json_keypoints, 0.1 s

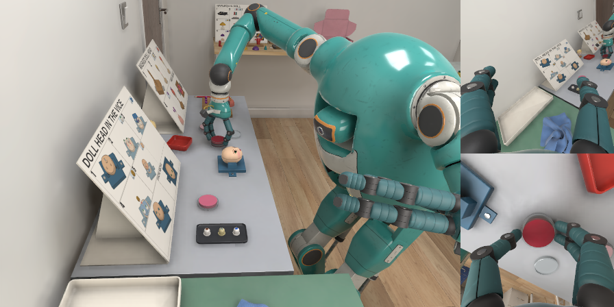R 338 -368 779, 1 0 -100, 49 -87 0, 52, tips 0 -34 145, 12 35 147, -12 35 147. L 412 412 1117, 62 -79 -7, -73 -54 -41, 126, tips 0 75 145, 12 -74 147, -12 -74 147. Base. Camera 676 667 1346, -30 -81 -50, -94 33 3
{"right": {"points": [336.6, -368.5, 898.6, 320.4, -337.0, 778.4, 355.3, -399.8, 778.7], "thumb": [0.0, -33.5, 145.5], "index": [11.5, 35.4, 146.6], "middle": [-11.5, 35.4, 146.6]}, "left": {"points": [338.6, 505.9, 1125.3, 358.9, 372.2, 1087.0, 466.0, 451.1, 1147.5], "thumb": [0.0, 75.2, 145.4], "index": [11.5, -74.1, 146.5], "middle": [-11.5, -74.1, 146.5]}, "base": [0.0, 0.0, 0.000]}

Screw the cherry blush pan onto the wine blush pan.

{"right": {"points": [338.0, -369.8, 896.6, 338.8, -341.0, 776.6, 337.8, -398.4, 776.6], "thumb": [0.0, -23.0, 143.5], "index": [11.5, 26.1, 145.5], "middle": [-11.5, 26.1, 145.5]}, "left": {"points": [338.7, 505.6, 1125.7, 359.0, 372.0, 1087.4, 466.1, 450.8, 1148.0]}}
